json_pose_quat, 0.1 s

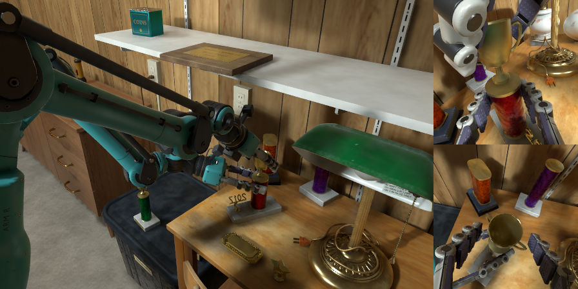R 690 -158 185, 69 -1 -73, -1 -100 1, 78. L 699 -154 103, 58 -77 -26, -80 -60 0, 45. Camera 63 -593 658, 63 60 -49, 69 -72 0
{"right": {"position": [0.690, -0.158, 0.185], "rotation": [0.004, 0.929, -0.002, 0.369], "gripper": 0.078}, "left": {"position": [0.699, -0.154, 0.103], "rotation": [0.272, 0.710, -0.355, 0.544], "gripper": 0.045}}

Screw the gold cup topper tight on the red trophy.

{"right": {"position": [0.694, -0.158, 0.186], "rotation": [-0.060, 0.916, 0.150, 0.367]}, "left": {"position": [0.698, -0.154, 0.104], "rotation": [0.271, 0.709, -0.353, 0.546], "gripper": 0.028}}
